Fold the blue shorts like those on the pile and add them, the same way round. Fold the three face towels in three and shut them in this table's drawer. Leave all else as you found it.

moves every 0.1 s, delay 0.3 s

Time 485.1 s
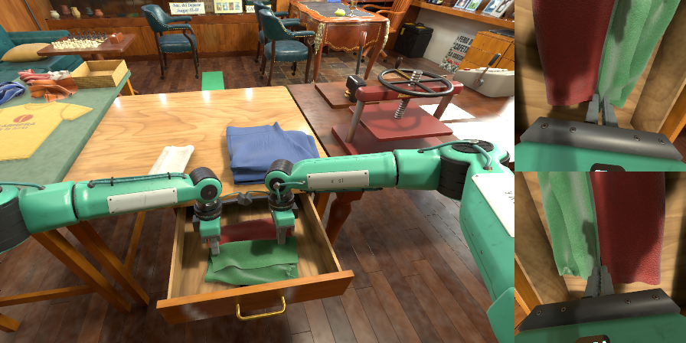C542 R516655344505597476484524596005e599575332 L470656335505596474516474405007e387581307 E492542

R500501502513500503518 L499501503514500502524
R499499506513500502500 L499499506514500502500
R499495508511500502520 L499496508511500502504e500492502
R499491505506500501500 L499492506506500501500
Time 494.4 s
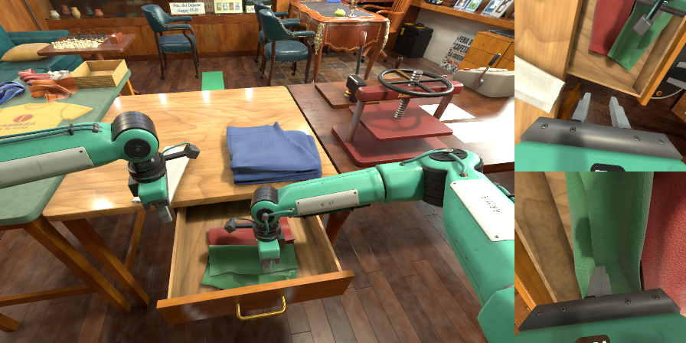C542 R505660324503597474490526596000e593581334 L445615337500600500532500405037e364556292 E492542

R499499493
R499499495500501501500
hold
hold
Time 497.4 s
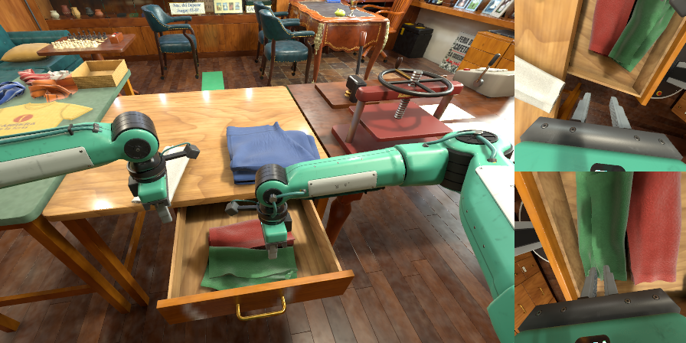C542 R508643327502599483486517598011e599571333 L445615337500600500532500405037e364556292 E492542

R505509490
R505509491501500500500
R505510492501500500500
R504511492e502503499
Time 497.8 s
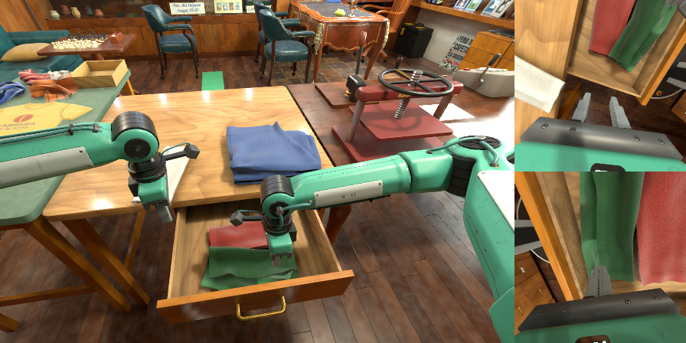C542 R511648322502599485486516598000e601573332 L445615337500600500532500405037e364556292 E492542

R503511492501500501500
R502511494
R502512495501500500500
R501511498
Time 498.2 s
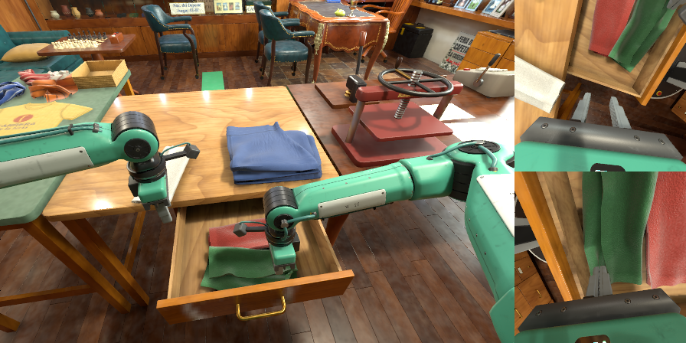C542 R512652320502599486485514598000e602575331 L445615337500600500532500405037e364556292 E492542

R501508499
hold
R500500499
hold
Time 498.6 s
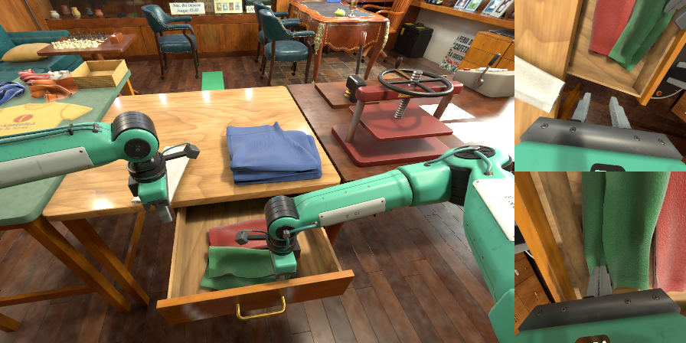C542 R513657319502599486485514598000e602578331 L445615337500600500532500405037e364556292 E492542

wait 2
R500501499
R500502499
R501502499
R501502499
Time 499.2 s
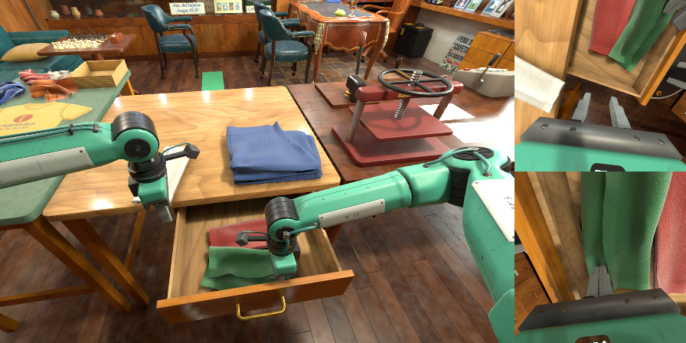C542 R513658318502599487485514598000e601578331 L445615337500600500532500405037e364556292 E492542

R500502499
R500502499
R500503499
R500503499
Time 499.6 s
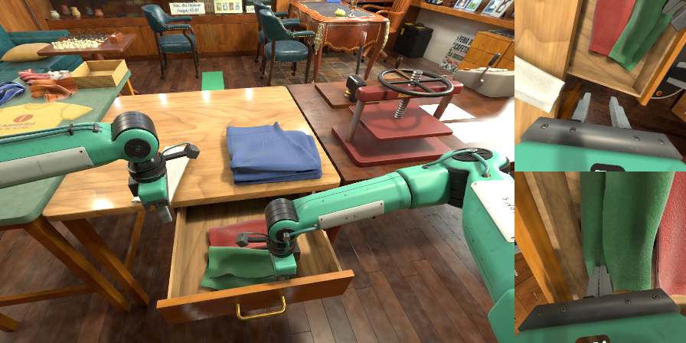C542 R513659318502599487485514598000e601579331 L445615337500600500532500405037e364556292 E492542

R500502499
R501503500
R500499499
R500498499
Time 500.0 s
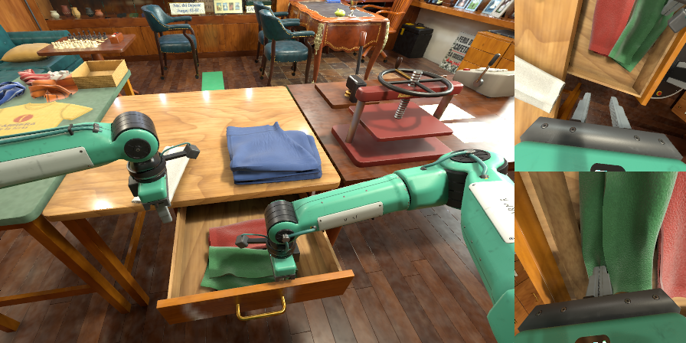C542 R513660318502599486485514598000e601579331 L445615337500600500532500405037e364556292 E492542

hold
hold
hold
hold
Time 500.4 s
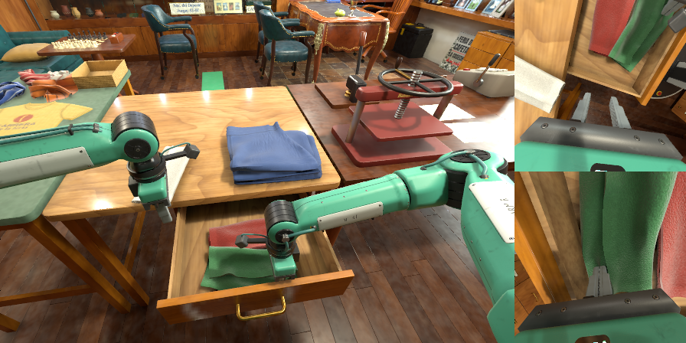C542 R513660319502599486485514598000e601579331 L445615337500600500532500405037e364556292 E492542

hold
R501500500
hold
R501501499
hold
R500500501
R500500504500499500500
R500501506
R500501506500499500500
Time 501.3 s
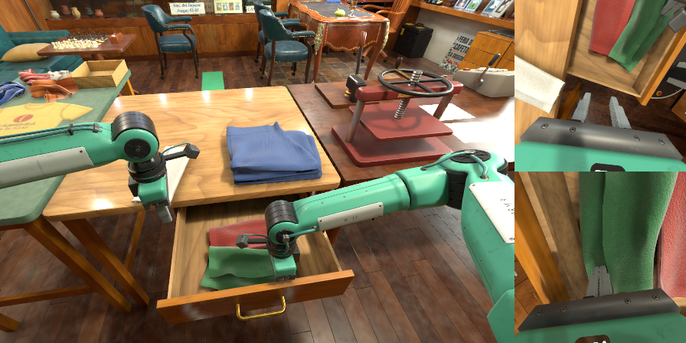C542 R513660319502599486485514598000e601579331 L445615337500600500532500405037e364556292 E492542

R500501505500498500500
R500500505
R499500505501499500500
R499500506501499500500
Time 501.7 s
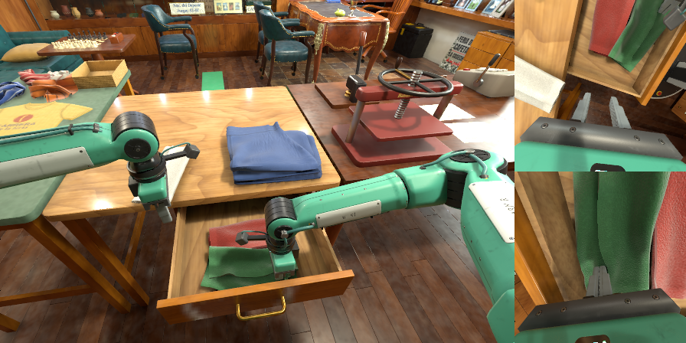C542 R513661322502599486483514598000e601579331 L445615337500600500532500405037e364556292 E492542

R500501506500498500500
R500501505
R499501505500499500500
R499501505
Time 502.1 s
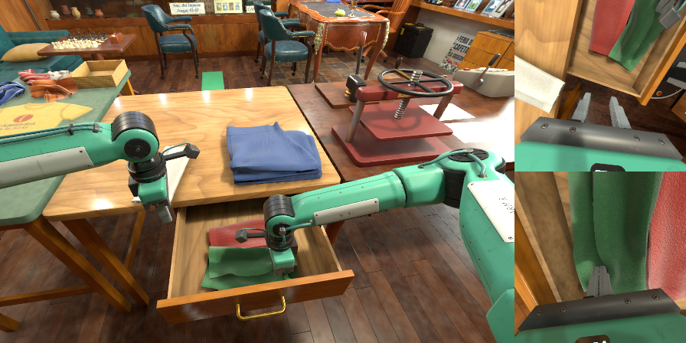C542 R513661324503599487481514597000e600579331 L445615337500600500532500405037e364556292 E492542

R499501505501499500500
R500501505500498500500
R500501506500498500500
R499500506
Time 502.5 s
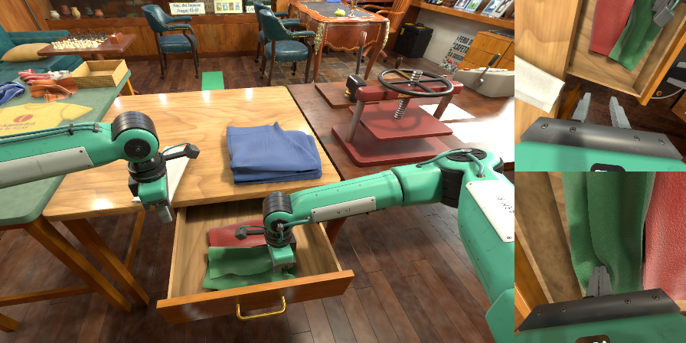C542 R512662326503599487480513597000e599579332 L445615337500600500532500405037e364556292 E492542

R499501505500499500500
R500501505
R500501504
hold
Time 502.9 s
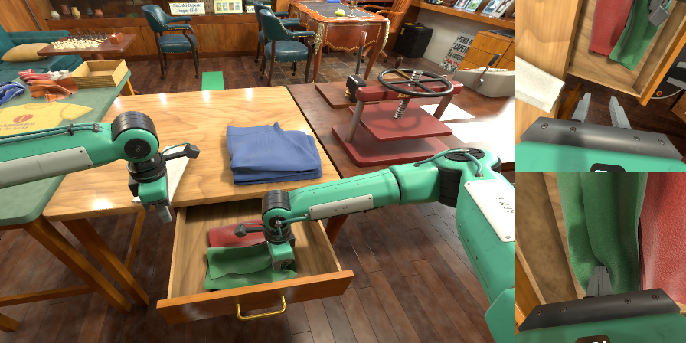C542 R512662329503599486478514596000e599579332 L445615337500600500532500405037e364556292 E492542

hold
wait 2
R500497499
R500494498501500501500
R500490496501501501500
